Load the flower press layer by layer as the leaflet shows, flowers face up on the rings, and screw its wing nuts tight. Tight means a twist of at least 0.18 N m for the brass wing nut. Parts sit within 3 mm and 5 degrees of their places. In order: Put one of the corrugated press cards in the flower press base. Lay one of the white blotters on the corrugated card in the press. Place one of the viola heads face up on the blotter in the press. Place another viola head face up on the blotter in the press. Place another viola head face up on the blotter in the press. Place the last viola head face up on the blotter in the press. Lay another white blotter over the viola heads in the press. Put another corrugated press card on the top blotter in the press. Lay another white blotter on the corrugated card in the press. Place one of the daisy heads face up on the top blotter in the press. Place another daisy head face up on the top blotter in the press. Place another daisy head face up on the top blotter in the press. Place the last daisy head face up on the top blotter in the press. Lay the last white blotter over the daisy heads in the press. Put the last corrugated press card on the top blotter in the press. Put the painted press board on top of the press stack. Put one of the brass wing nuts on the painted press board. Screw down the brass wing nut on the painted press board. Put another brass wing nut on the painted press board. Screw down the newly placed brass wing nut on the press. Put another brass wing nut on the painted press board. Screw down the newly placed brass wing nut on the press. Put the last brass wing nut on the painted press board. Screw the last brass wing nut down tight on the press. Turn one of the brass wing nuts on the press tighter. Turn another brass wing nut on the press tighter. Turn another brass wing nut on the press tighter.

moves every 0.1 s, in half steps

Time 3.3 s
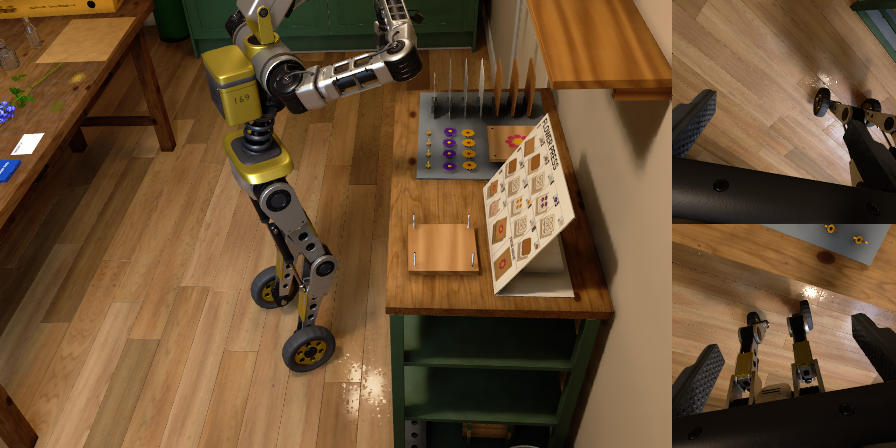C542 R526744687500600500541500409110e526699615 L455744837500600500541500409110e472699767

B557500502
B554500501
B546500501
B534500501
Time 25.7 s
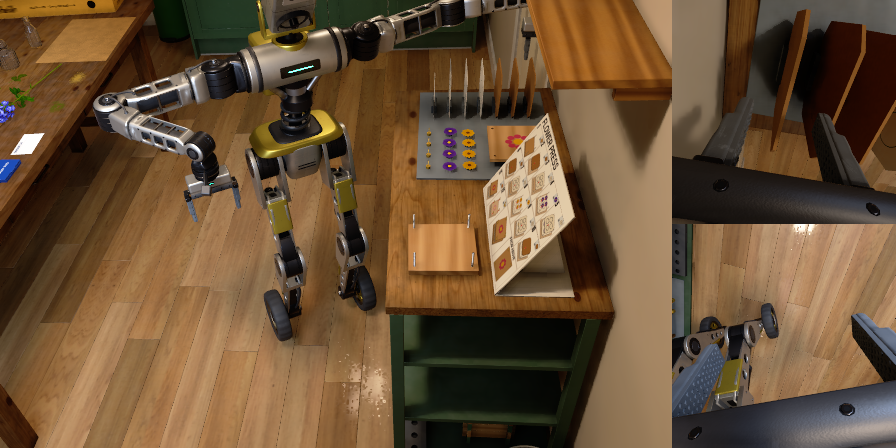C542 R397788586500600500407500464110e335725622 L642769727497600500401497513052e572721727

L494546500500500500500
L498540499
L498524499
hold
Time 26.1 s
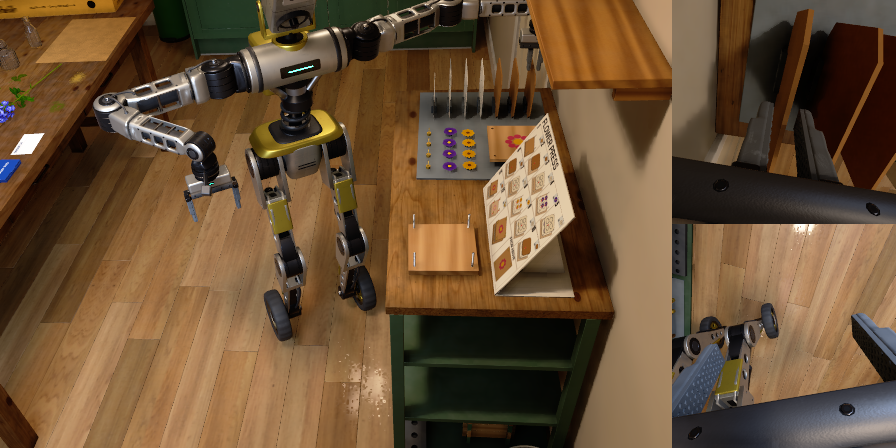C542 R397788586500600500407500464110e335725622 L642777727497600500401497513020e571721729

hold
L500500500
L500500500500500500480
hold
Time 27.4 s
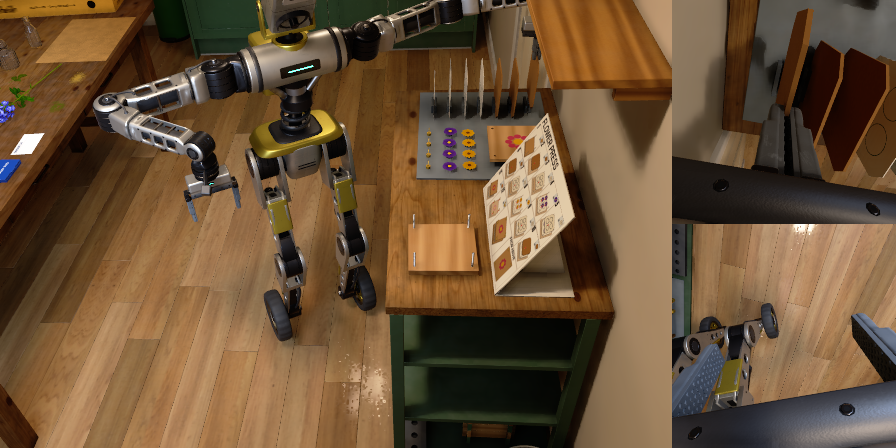C542 R397788586500600500407500464110e335725622 L640762717498600500401498513003e571720729

L484486395
L481496389
L477496388
L466494392
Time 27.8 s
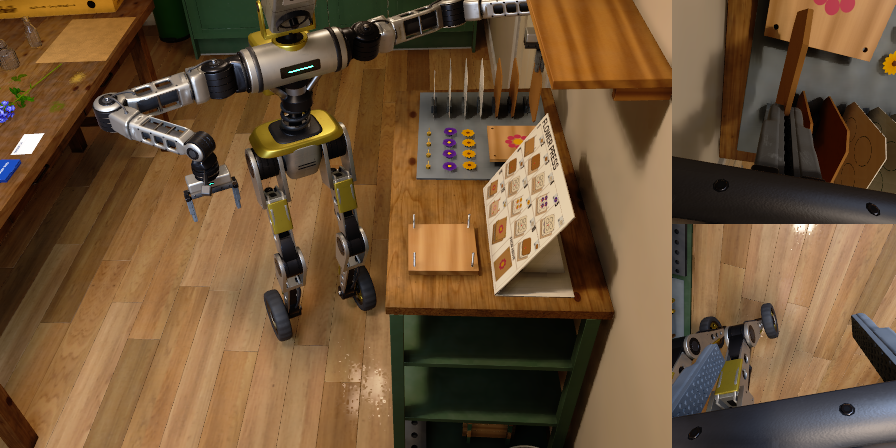C542 R397788586500600500407500464110e335725622 L636761694497600501401497513003e573721724

L451492400
L435492413
L421492423
L413492429
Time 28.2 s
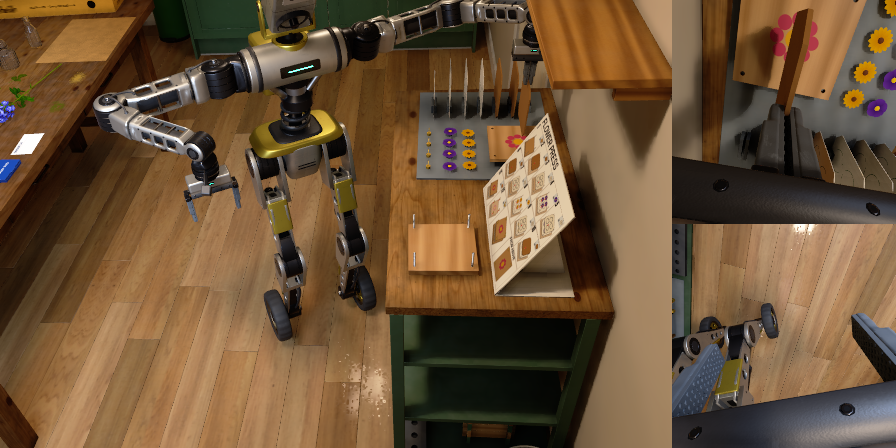C542 R397788586500600500407500464110e335725622 L624760677498600500401498513003e573721725

L412492431
L412492431500500500500
L413492429498500499500
L415494428498500496500
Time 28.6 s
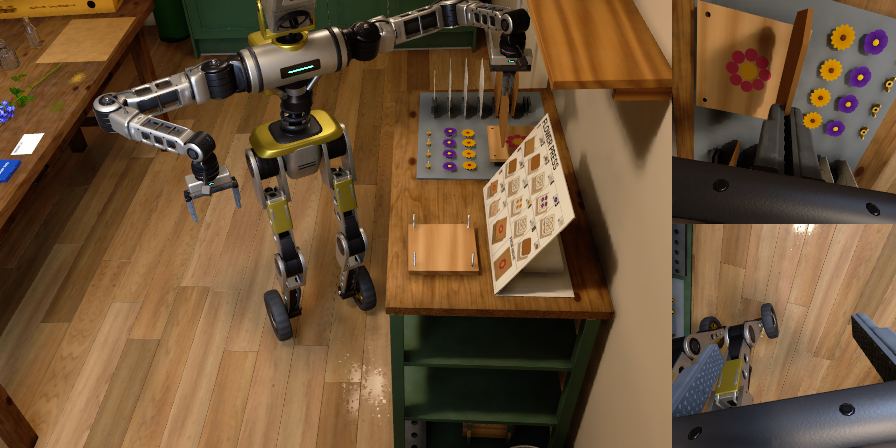C542 R397788586500600500407500464110e335725622 L605758662499600500401499513003e574721724

L417494427498500490500
L423496424497500482500
L427500419497500476500
L429502416496500473500e520520427
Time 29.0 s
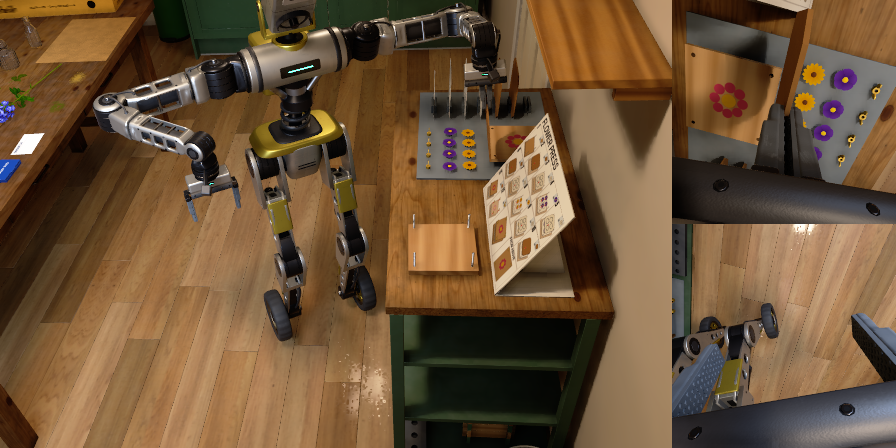C542 R397788586500600500407500464110e335725622 L586757642515599498402515513003e577724714

L431506418496500471500e517518415
L431508418495500469500e510518401
L432510416495498469500e504516390
L432512416495498469500e495502385
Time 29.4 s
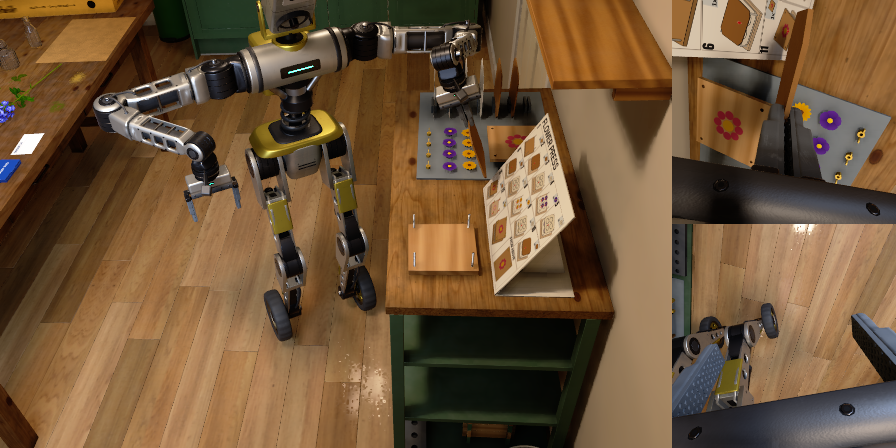C542 R397788586500600500407500464110e335725622 L571759624537593496408537511003e579728693

L434516417496500468500e485486382
Re500500500 L435518416496500468500e475474381
Re500504500 L438520416496500468500e460466380
L438520416495500469500e446460381
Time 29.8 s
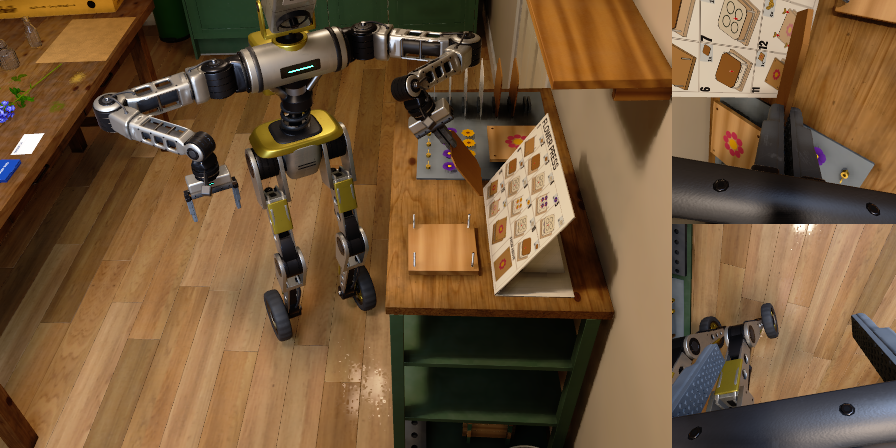C542 R397788586500600500407500464110e335725622 L559763608556582494418557510003e574723667

L438524416495500469500e431462381
L439526414496500468500e417458388
L441528415496500468500e400464392
L443530415496500468500e385474400
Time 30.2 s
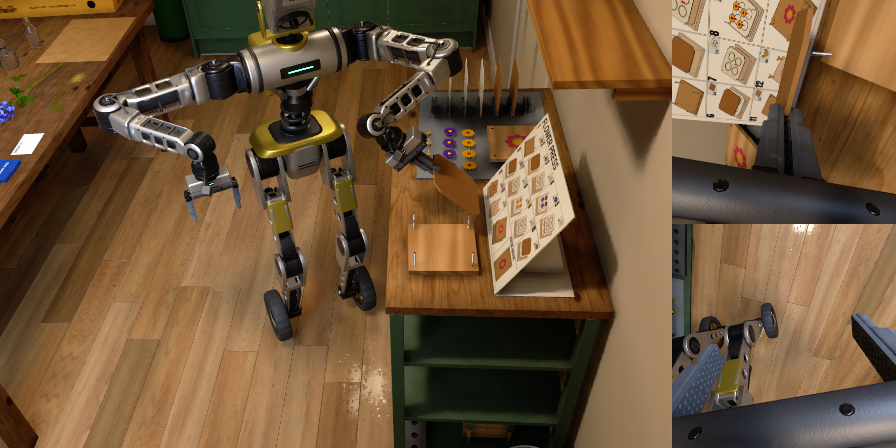C542 R397788586500600500407500464110e335726622 L544769587577563492437577507003e556715642

L443532412495500469500e370486408
L447536411496500468500e366514423
L450536413496500471500e370542440
L460540432497502476500
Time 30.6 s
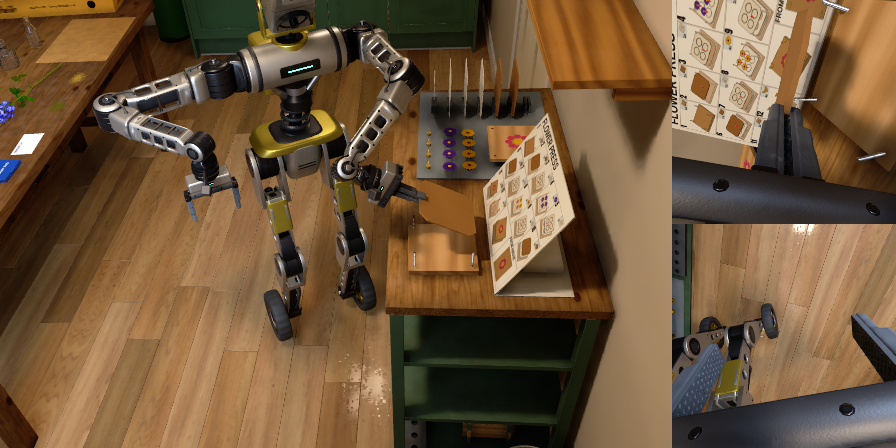C542 R397788586500600500407500464110e335725622 L534776569590543492457590503003e528717624

L472542455497502485500
L487530478501502493500
hold
hold
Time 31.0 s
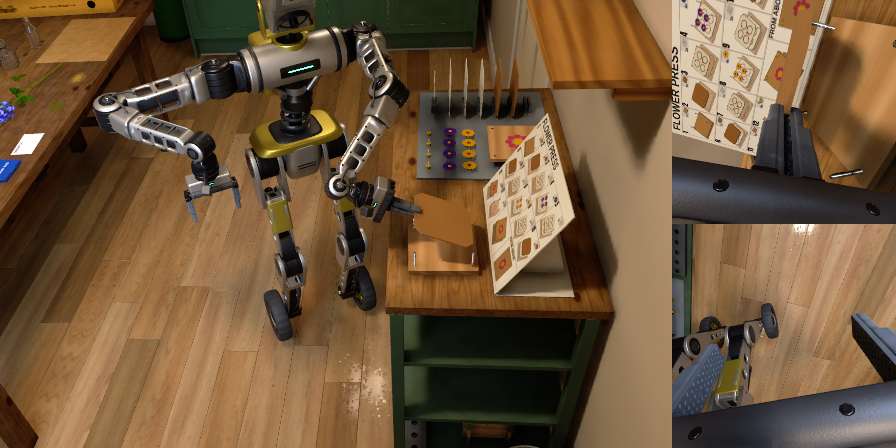C542 R397788586500600500407500464110e335725622 L531780564592538490462592504003e518725621

hold
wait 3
L500502500
hold
L500502500
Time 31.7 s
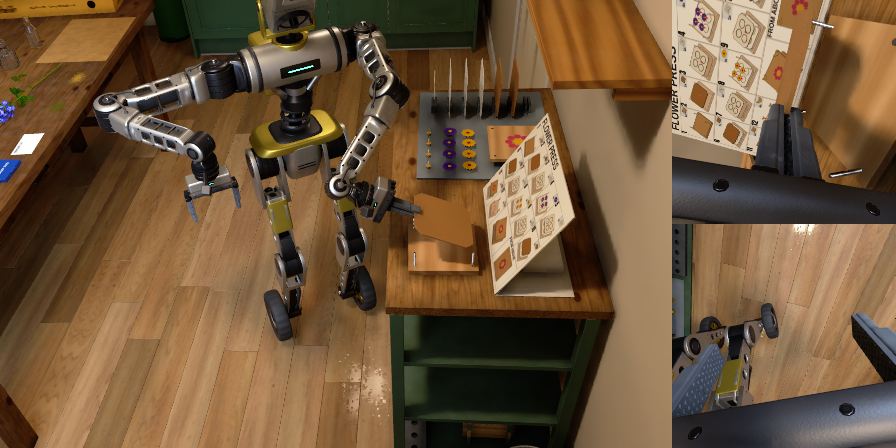C542 R397788586500600500407500464110e335725622 L531781564592538491462592504003e518726621

hold
hold
L500520500498500499500
L501538498
L501548498
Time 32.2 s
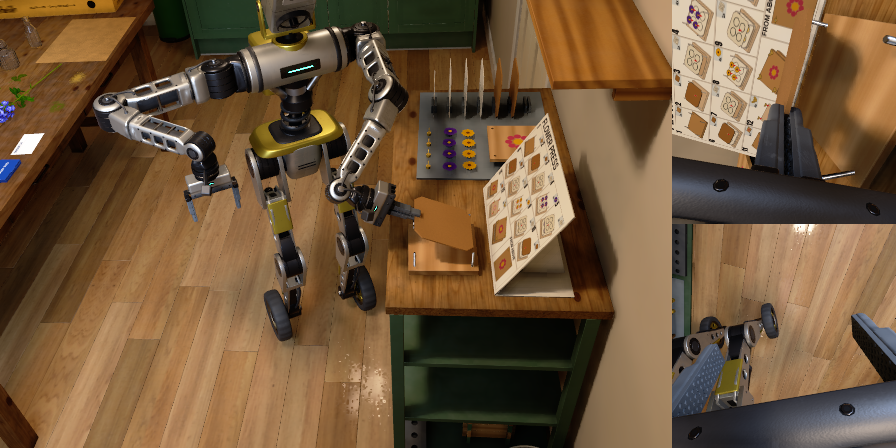C542 R397788586500600500407500464110e335725622 L531784564592538491462592503003e517729621

L501546498
L504540501
L506532500
L506526500
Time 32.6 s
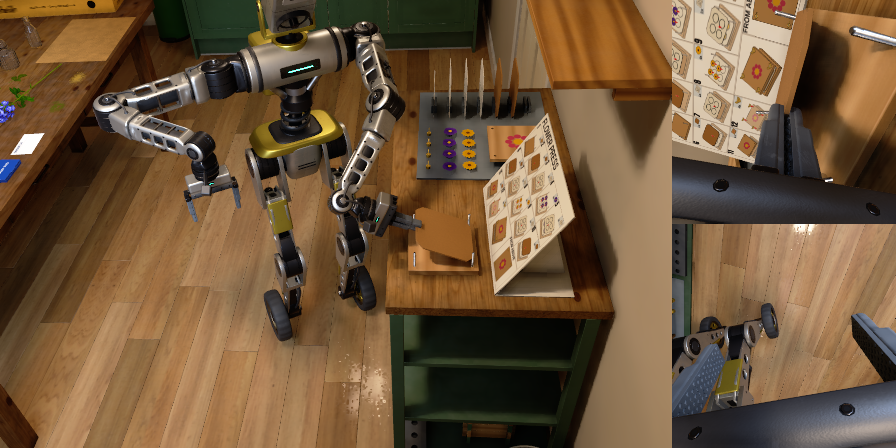C542 R397788586500600500407500464110e335725622 L532793564592538490462593503003e515736622

L506518500
hold
hold
L500500500
hold
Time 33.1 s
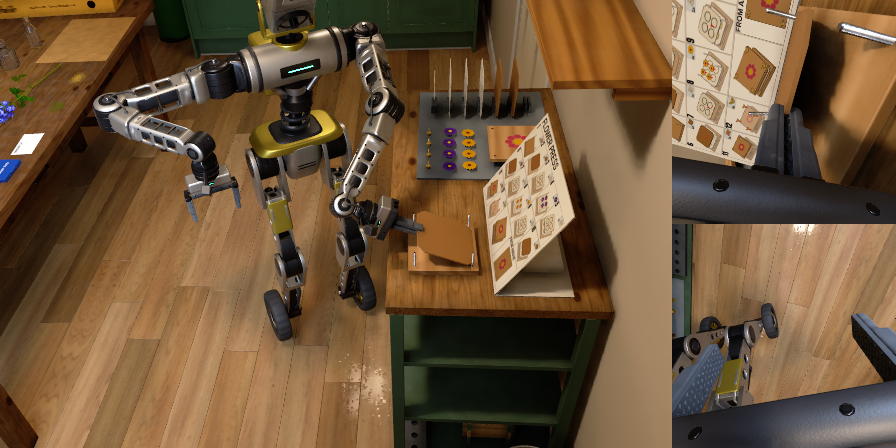C542 R397788586500600500407500464110e335725622 L533796564592538490462593503003e515737622

L500500500501500498540
L500500500501500498540
L500500500500500500540
L500500500500500500540
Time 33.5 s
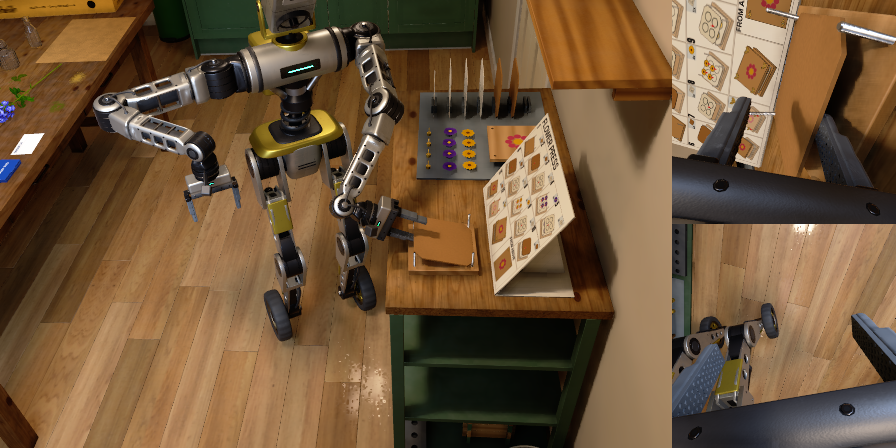C542 R397788586500600500407500464110e335725622 L533796564592537491463593504057e514738622

L500500500500500500540
L500500500500500500517
hold
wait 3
L497500500
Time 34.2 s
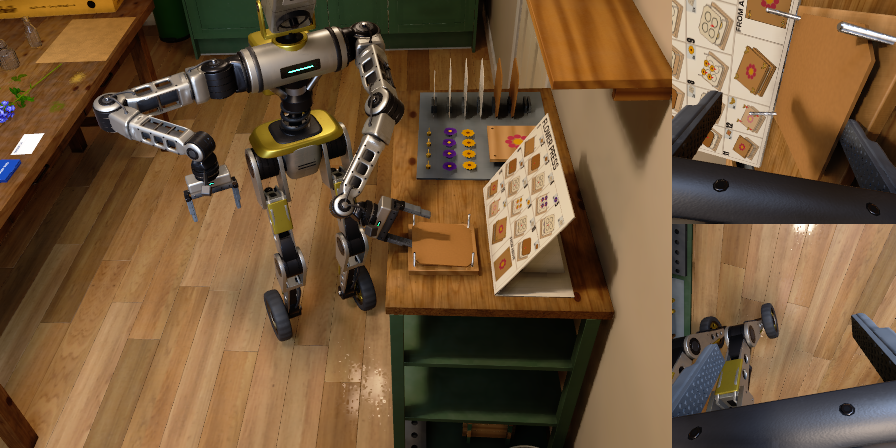C542 R397788586500600500407500464110e335725622 L533796564592538491463593504101e514738622

L492500501
L483500501
L479498503
L480498502
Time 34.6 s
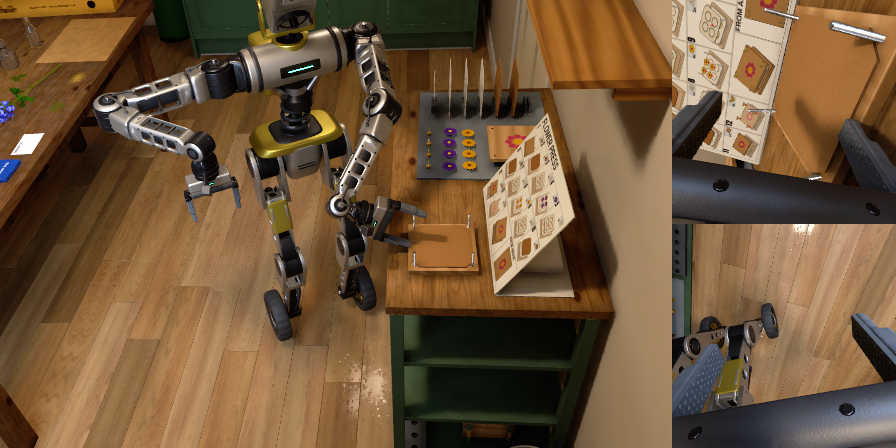C542 R397788586500600500407500464110e335725622 L530796564592538490463593504101e513738622

L489500501
hold
hold
L496474502
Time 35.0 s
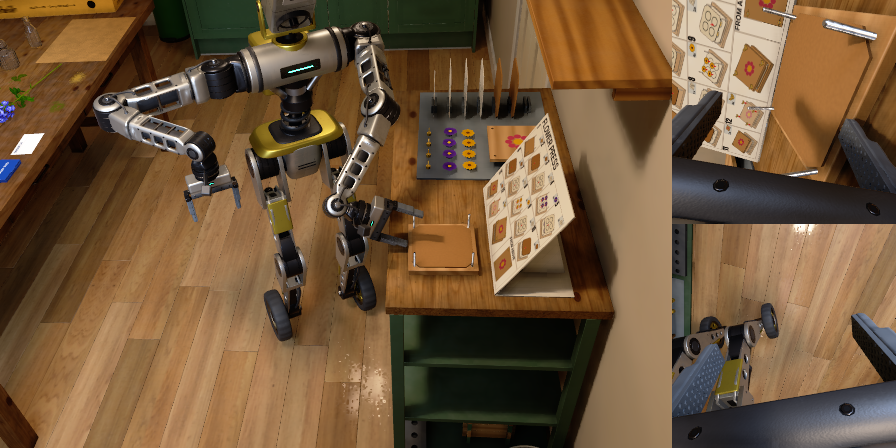C542 R397788586500600500407500464110e335725622 L529796565592538491463593504101e512738622

L492448501
L490424499
L492416501
L496424502
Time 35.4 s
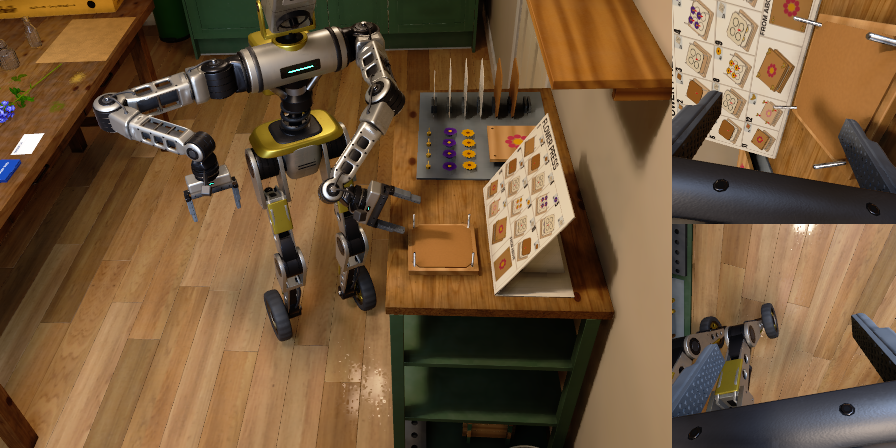C542 R397788586500600500407500464110e335725622 L527781565592538490462593504101e515728621

L499442502e507456501
L502468501
hold
L500500500
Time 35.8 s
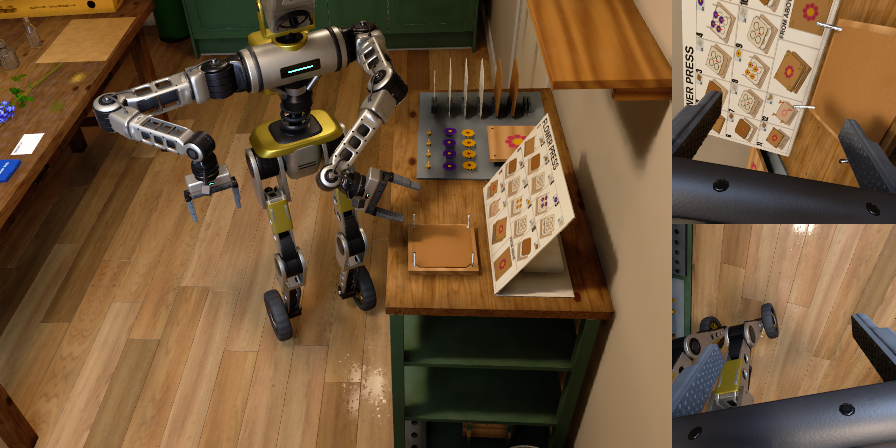C542 R397788586500600500407500464110e335725622 L527773565592538490463593504101e517722621

hold
hold
hold
B500500497
B500500489
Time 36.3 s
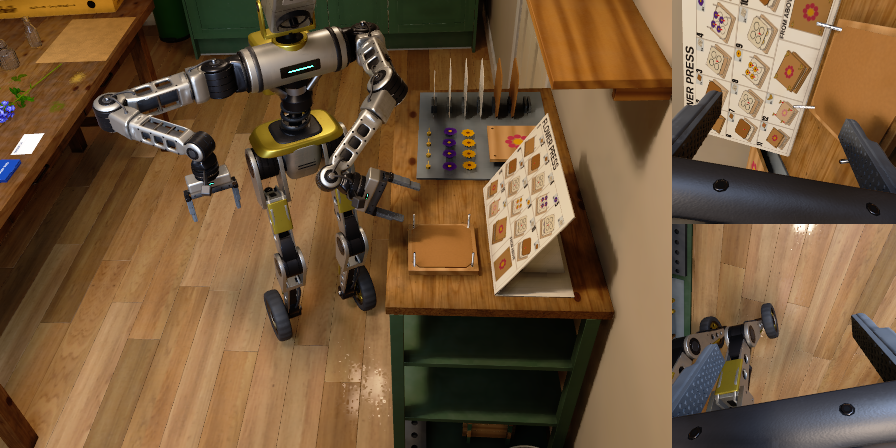C542 R396788586500600500407500464110e334725622 L526773565592538490463593504101e516722621

B500500478
L498500499 B500500466
R497500500 B500500455
L497500500 B500500445
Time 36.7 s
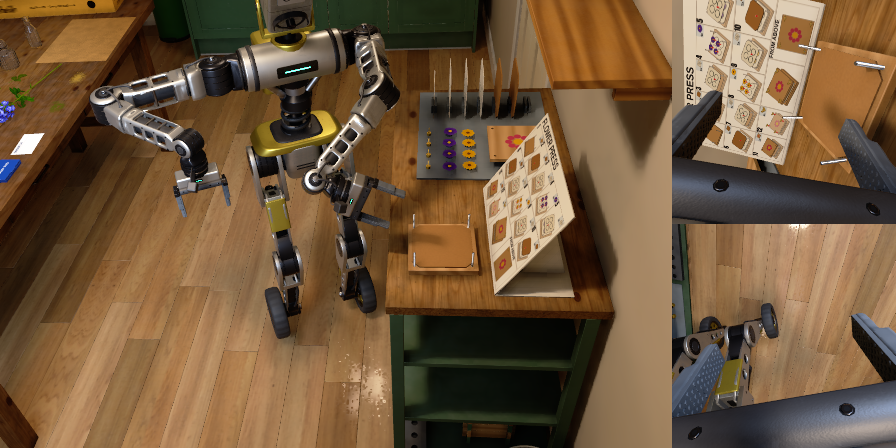C542 R387788591500600500404500473110e329725633 L514773558591538482463593507101e510722615

R499500502 L497500500 B500500437
B500500430
R499500502 B500500425
B500500423
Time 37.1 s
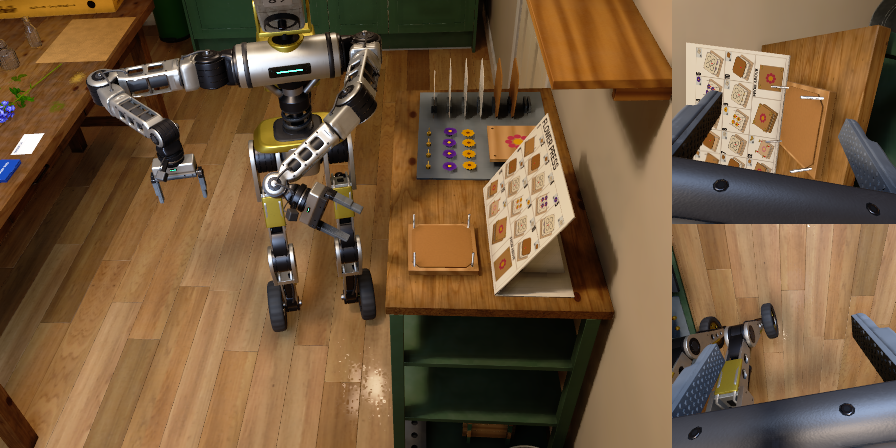C542 R371788604500600500400500491110e320725659 L490773548586538466465593514101e493722604

L500500500 B500500423
B500500424
B500500426
B500500431
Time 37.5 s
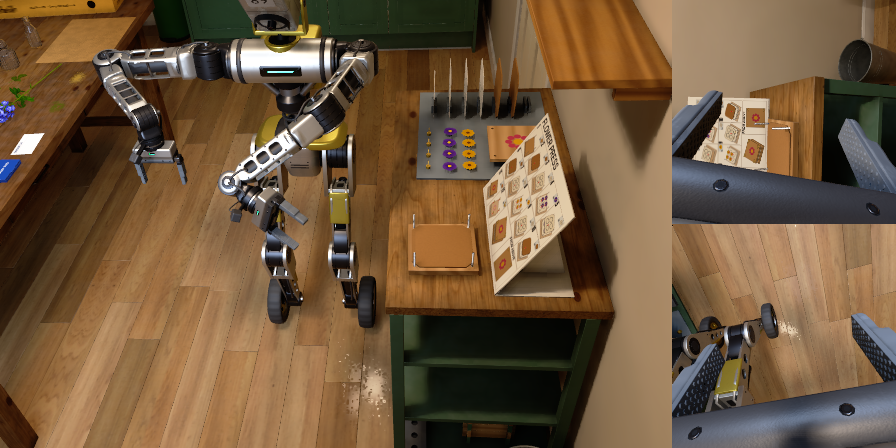C542 R352788627500600500401500517110e318725690 L453773542574537445470593522101e473722596

B500500438
B500500446
R501500498 B500500455
L501500498 B500500466
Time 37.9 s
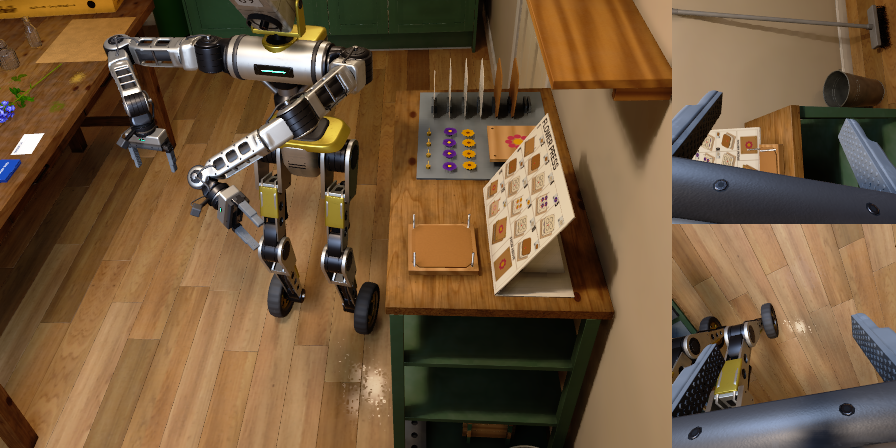C542 R344788644500600500406500533110e320725712 L429773544564537433474593527101e458722593

B500500478
R501500498 L504500498 B500500490
B505500498
B515500501
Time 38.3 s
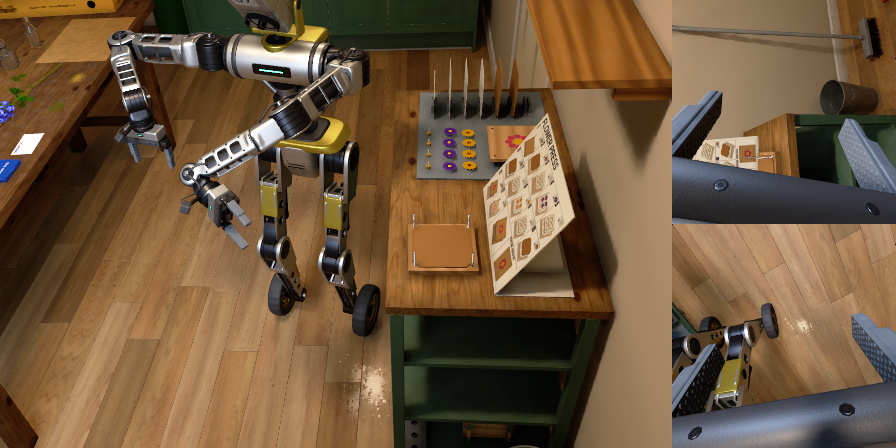C542 R342788648500600500407500537110e321725716 L423773544561537430475593528101e454722592

B528500501
R498502496 B540500500
B550500500
B557500500
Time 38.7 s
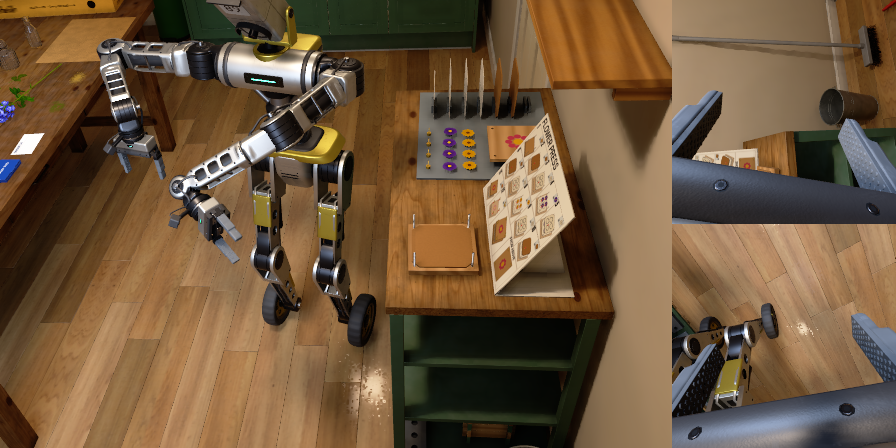C542 R337788635500600500407500537110e315725701 L419773532561537430475593528101e448722577

B562500500
B564500499
B563500500
B560500500
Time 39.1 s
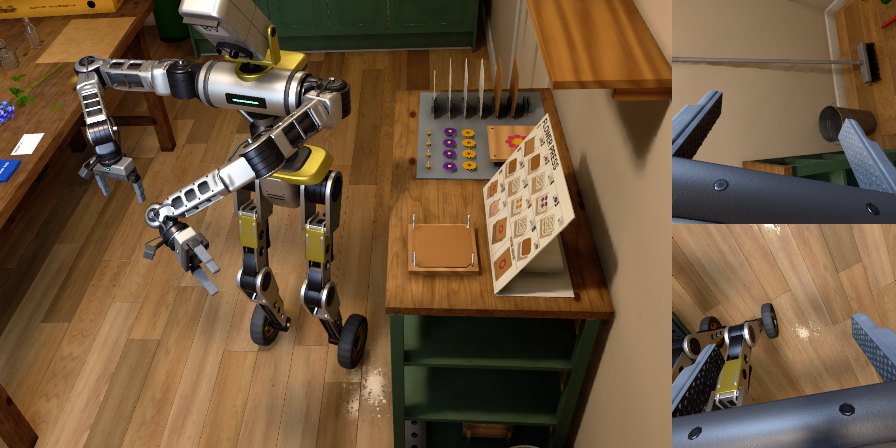C542 R326788607500600500407500537110e305725675 L407773503561538431475593528101e438722552

B554500500
B546500500
B536500500
B524500500
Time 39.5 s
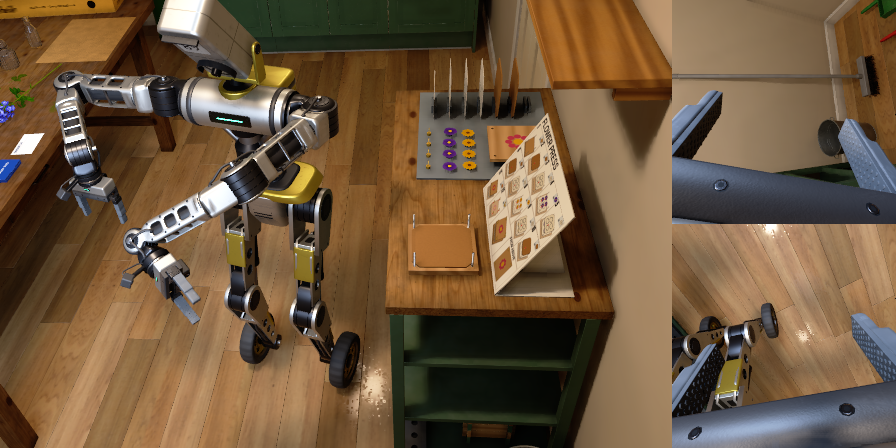C542 R319788589500600500407500537110e297725656 L400774485561538431475593528101e431722532

B512500500
B502500503
B499500508
B499500516
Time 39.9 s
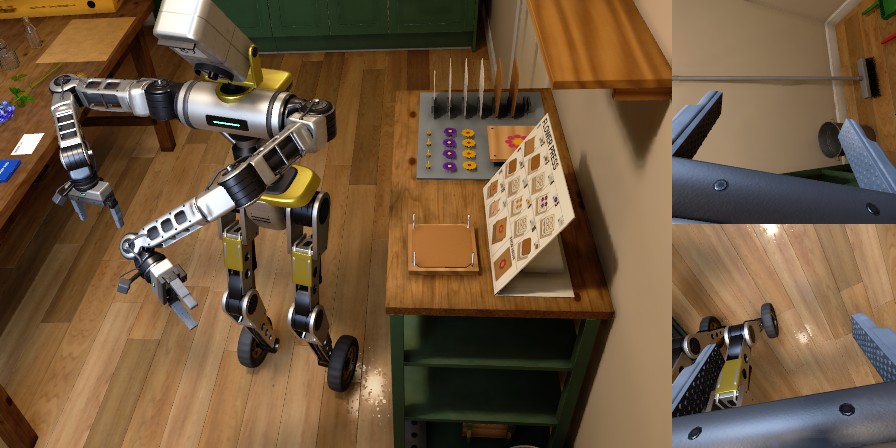C542 R318788584500600500407500536110e296725652 L400773481562537431475593528101e431722530

B500500525
R500500497 L501500498 B501500533
L503500500 B501500540
L503500500 B501500546
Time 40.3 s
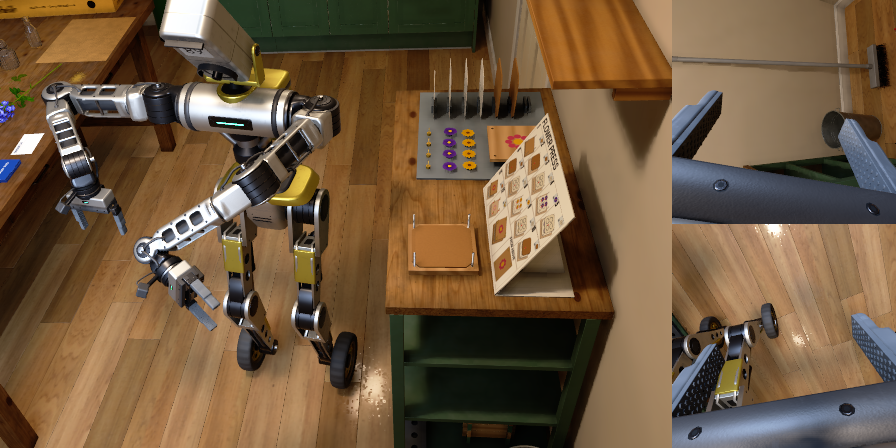C542 R322788574500600500404500527110e294725640 L414773480568537437472593525101e440722531

R501500498 B500500553
B500500559
B500500564
B500500569
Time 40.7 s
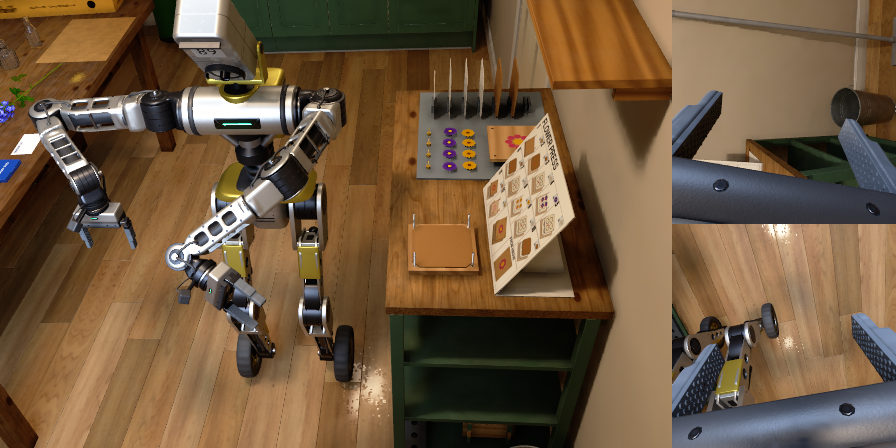C542 R332788557500600500400500510110e293725617 L439773480578538450468593520101e456722535

L501500498 B500500574
L503500500 B500500577
R501500498 B500500579
B500500581
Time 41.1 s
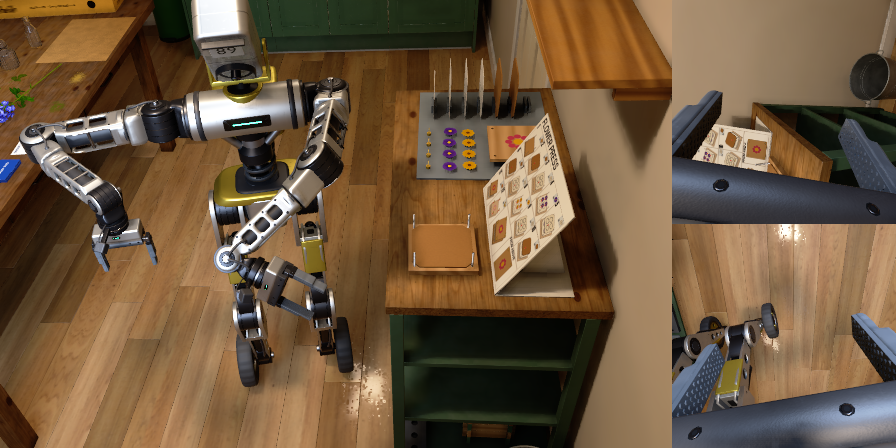C542 R350788537500600500401500487110e298725587 L472773487587538469464593512101e476722544

B500500583
B500500583
B500500583
B500500582
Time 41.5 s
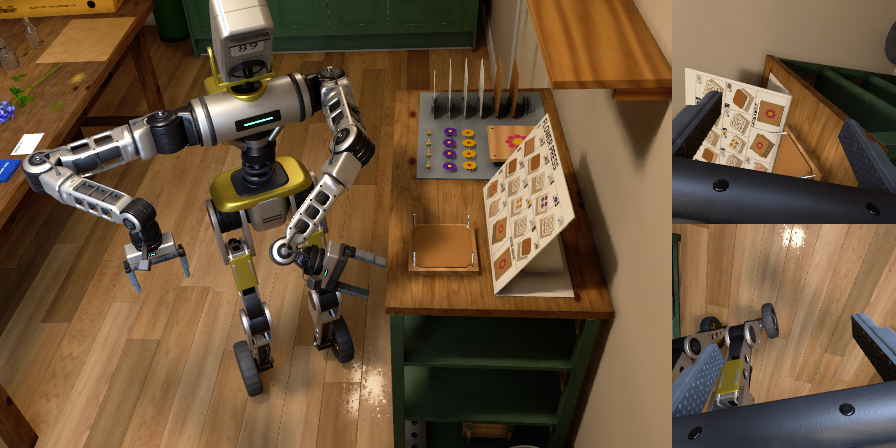C542 R374788522500600500407500462110e311725556 L505773504592538492463593503101e494722560

B500500580
B500500577
B500500574
B500500570
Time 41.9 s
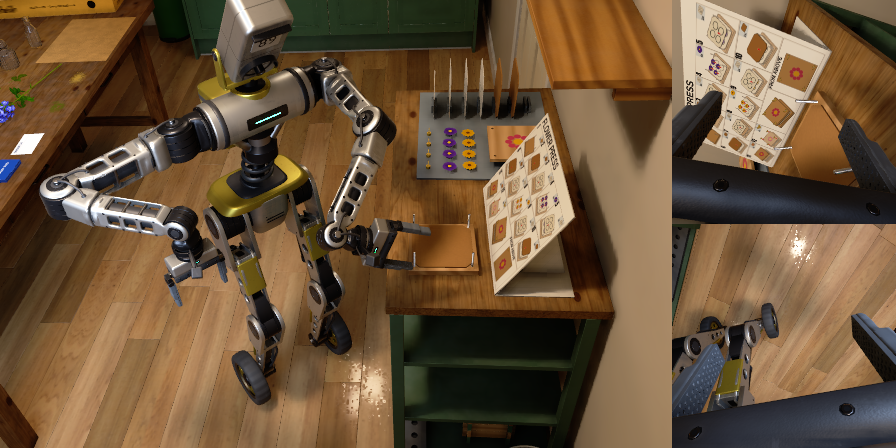C542 R399788513500600500419500442110e330725532 L530773526592538514463593494101e507722578

B500500565
B500500559
L498500499 B500500553
R497500500 B500500547
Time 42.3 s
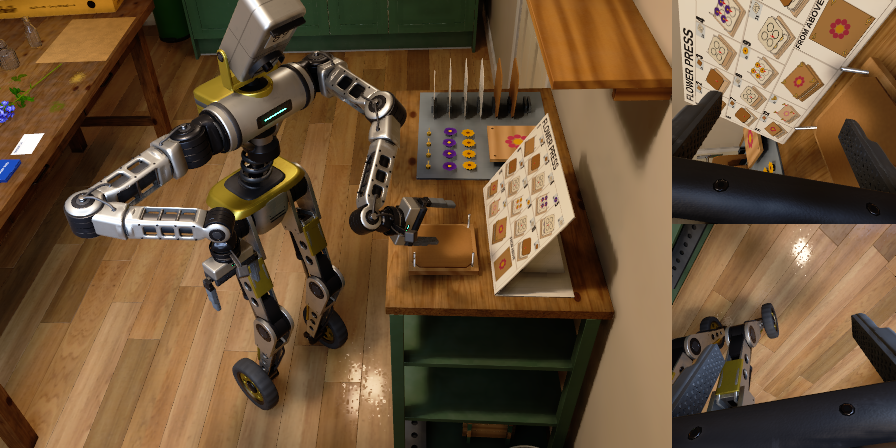C542 R420788510500600500431500428110e349725516 L546773547588538530465593487101e514722594

B500500541
L498500499 B500500533
B500500525
B500500518
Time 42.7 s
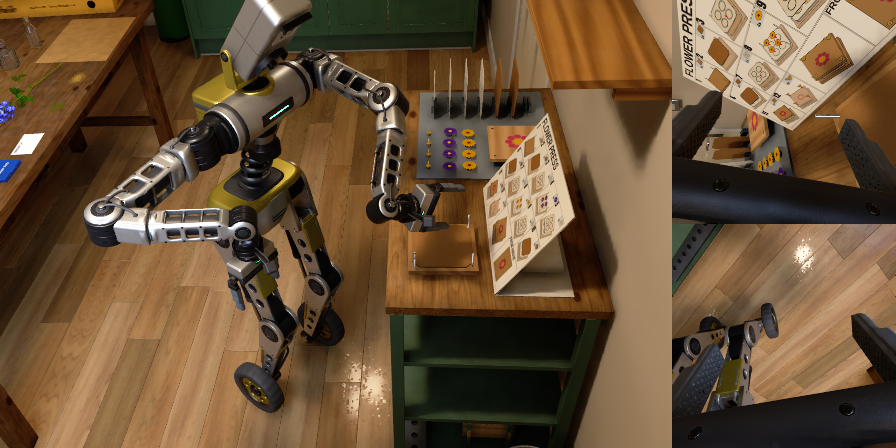C542 R432788510500600500439500421110e360725509 L554773560584538539466593484101e516722603

R497500500 L498500499 B500500510
L498500499
hold
hold
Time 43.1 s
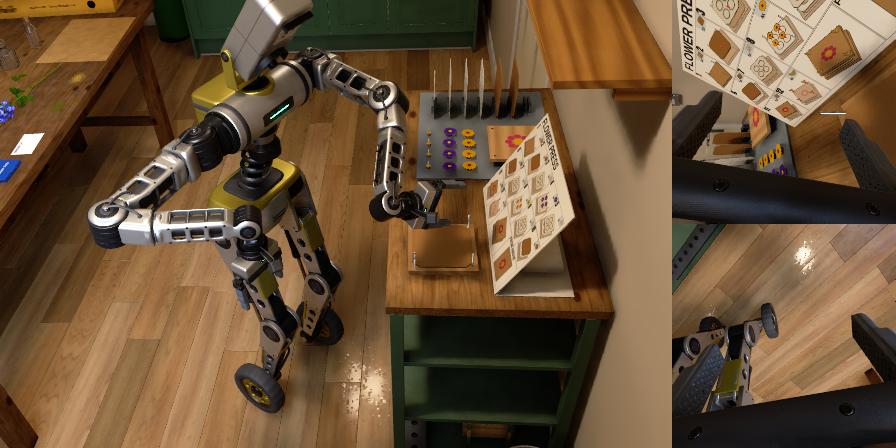C542 R433788511500600500440500420110e361725508 L554773562583538541466593483101e516722604

hold
L503500531498504509460
L505500565497508519460
L512500591498510524462
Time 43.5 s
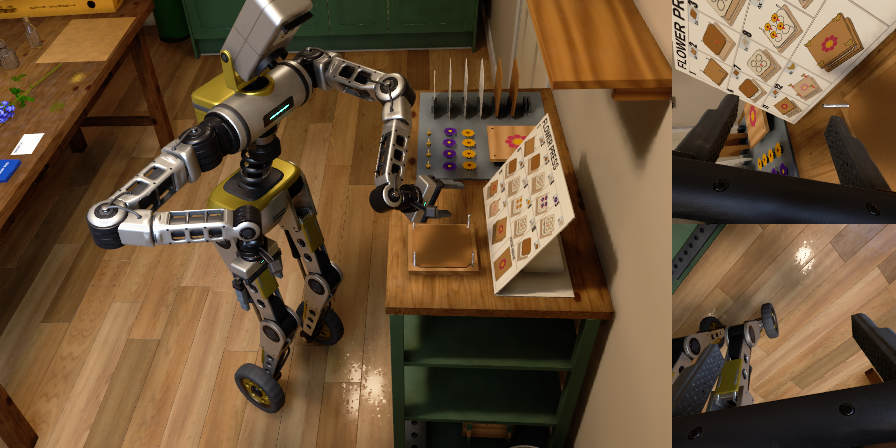C542 R433788510500600500440500420110e361725508 L555773568582543538460590484061e523718611

L510500603495512527500
L509498607495512530500e564456625
L508498609495512530500e551460632
L506500610495512530500e538472637
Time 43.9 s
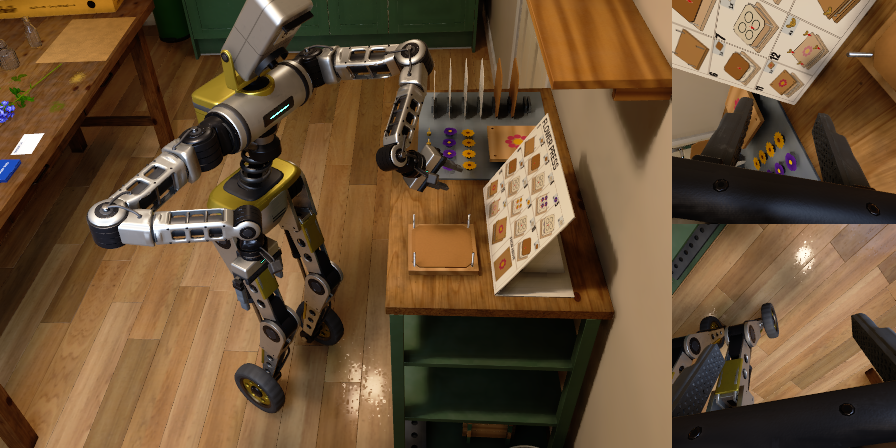C542 R433788511500600500440500420110e361725508 L557773591574561528441579485052e536710637

L506500610497512531500e526482645
L506498610497512531500e511488654
L506498610495512530500
L505498609495512530500
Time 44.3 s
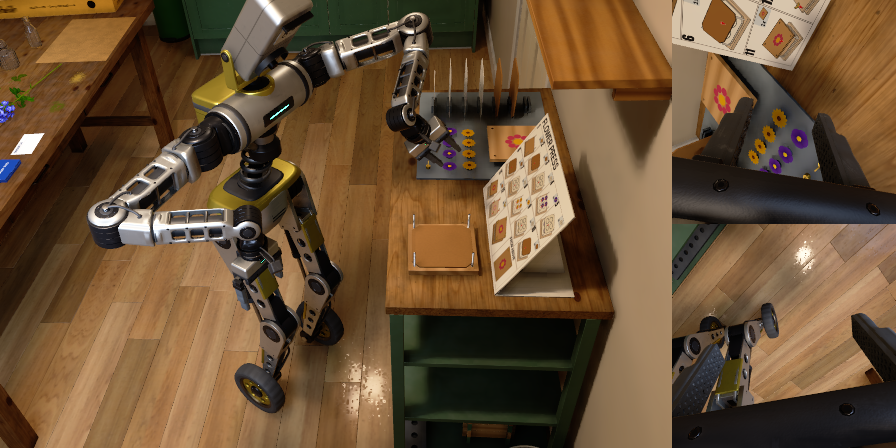C542 R433788511500600500440500420110e361725508 L558773611562575521425565489052e539707670

L506498607497512529500
L506498607497512529500
L505498609497512529500
L503498608495512530500
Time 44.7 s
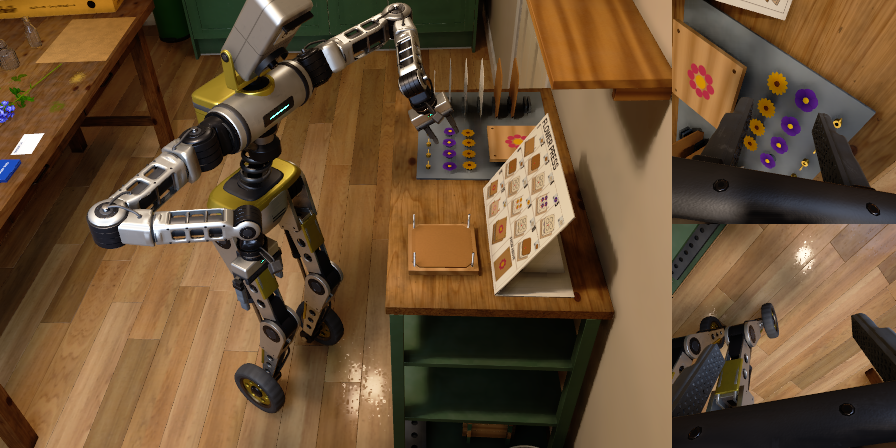C542 R433788511500600500440500420110e361725508 L559773638544589511411544496052e528715703

L503498608495512530500
L505498609498514530500
L505498609498514530500
L505496609497512529500
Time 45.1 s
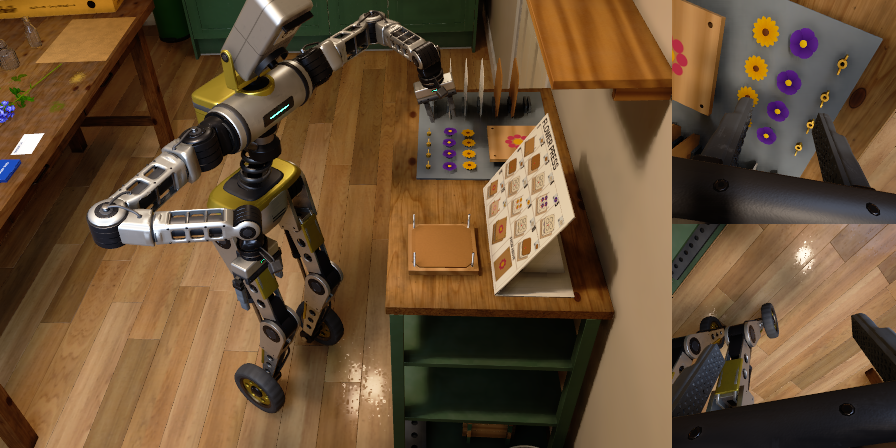C542 R433788511500600500440500420110e361725508 L559772661523597505403523504052e511728721

L505494609496512526500e450546528
L505494609498510521500
L505496609500508518500
L508494611501506514500e469506515
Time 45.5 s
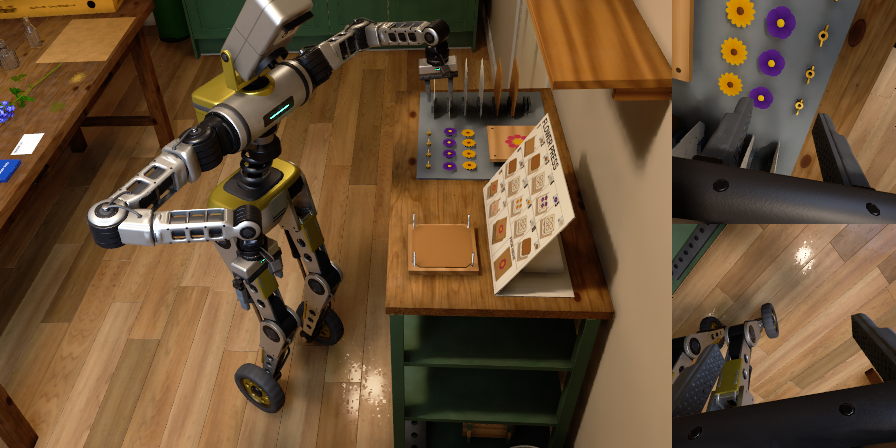C542 R433788511500600500440500420110e361725508 L560771682508600500401508510052e501736726

L509494610501504511500e470488517
L511494611502502507500e474480515
L511492611502502504500e476478513
L511492611e484478510
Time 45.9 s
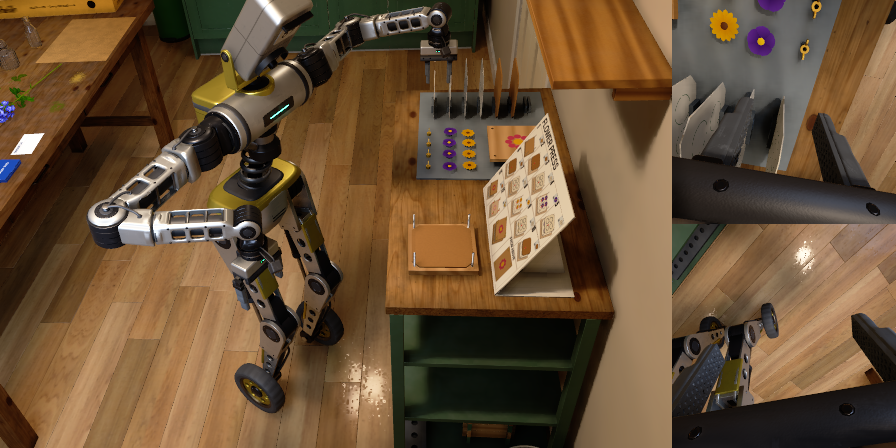C542 R433788511500600500440500420110e361725508 L561770706501600499401501513052e495733729

L513494611e489480507
L513494611503502500500e497480503
L513494608e507488498
L513494593503500500500
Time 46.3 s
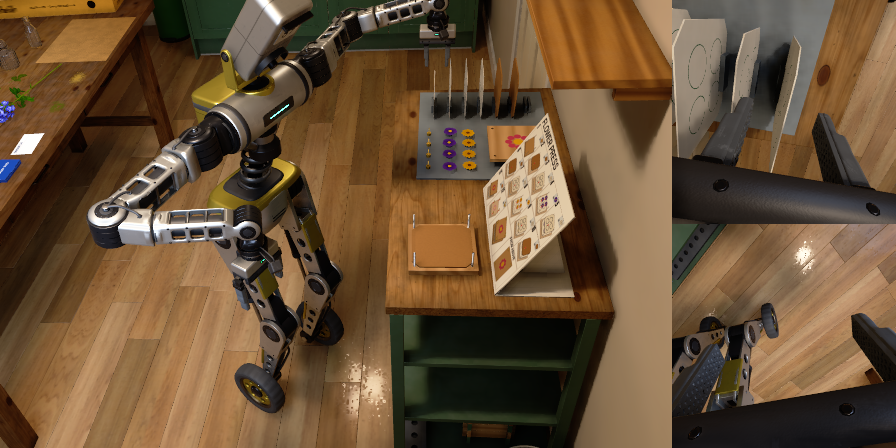C542 R433788511500600500440500420110e361725508 L564768733500600499401500514052e494730730

L510496572
L508496541
L504498514
hold
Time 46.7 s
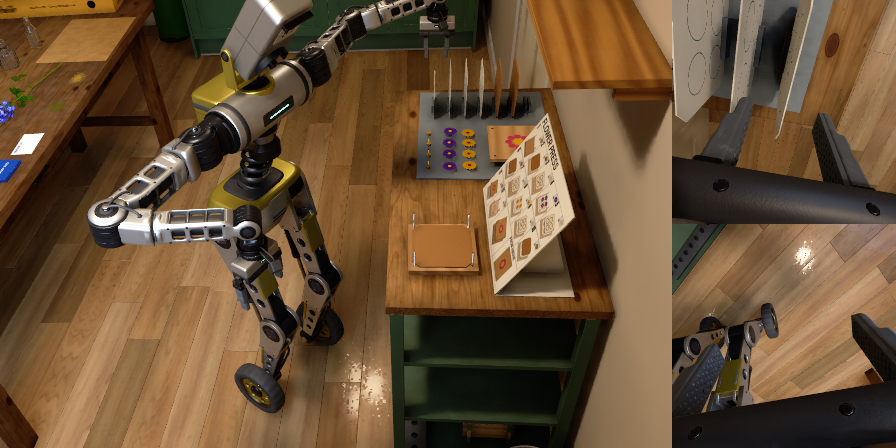C542 R433788511500600500440500420110e361725508 L565767743500600499401500514052e496729729

hold
hold
hold
L501498498
hold
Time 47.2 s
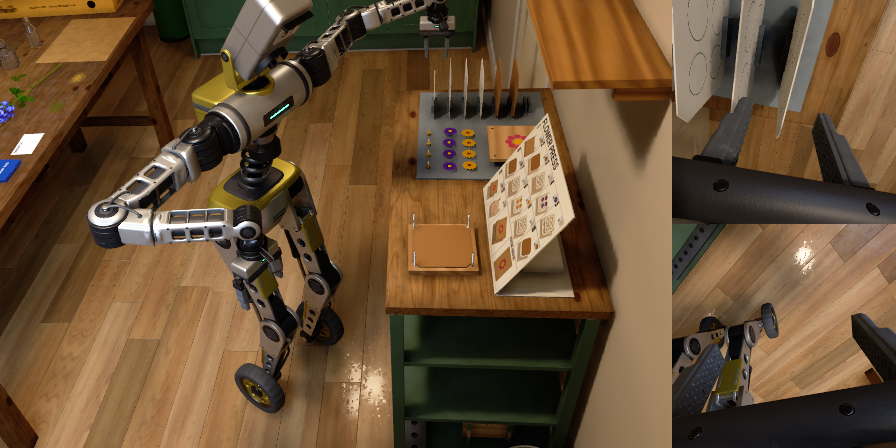C542 R433788511500600500440500420110e361725508 L565767743500600500401500514052e496728729

hold
hold
L495514475500500500468
L489532454
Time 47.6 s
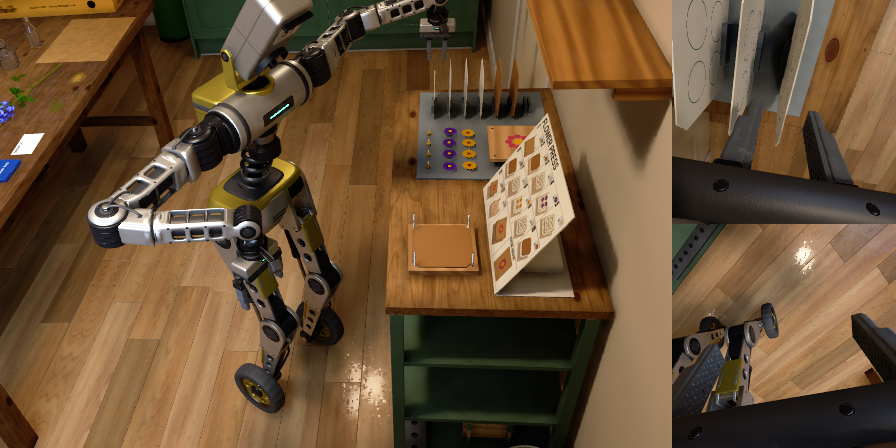C542 R433788511500600500440500420110e361725508 L564769739500600500401500514022e495729730

L490544465
L494548485
L498532496
L500512500
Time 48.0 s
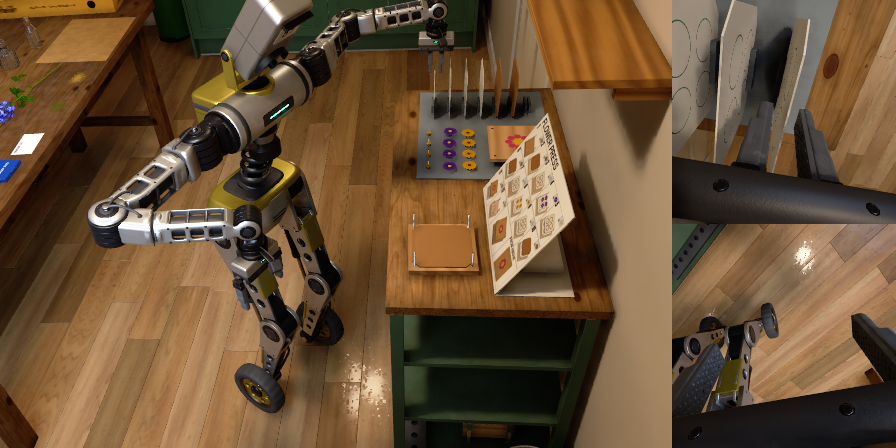C542 R433788511500600500440500420110e361725508 L563777736500600500401500514020e492730731

hold
hold
L500498500500500500480
hold
